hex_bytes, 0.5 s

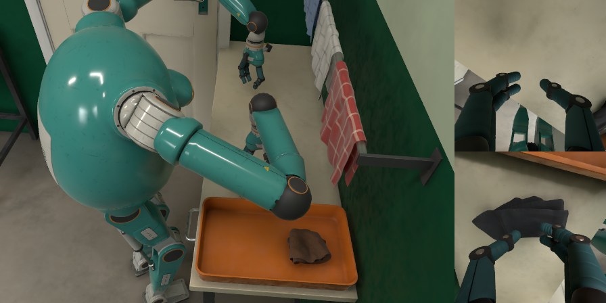R 139 890 795, 7 100 2, -97 8 -22, 31, tips 0 -25 145, 12 23 147, -12 23 147. L 125 860 1174, 1 100 -1, 60 -1 -80, 31, tips 0 24 145, 12 -23 146, -12 -24 147. Base. Camera 1760, 3 72 69, 100 -4 0

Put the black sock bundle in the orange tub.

6FBA4C92975D7E87A1C5F8008068008007FA800800800800800800800800800800C1F800800800800800800800800800800800800
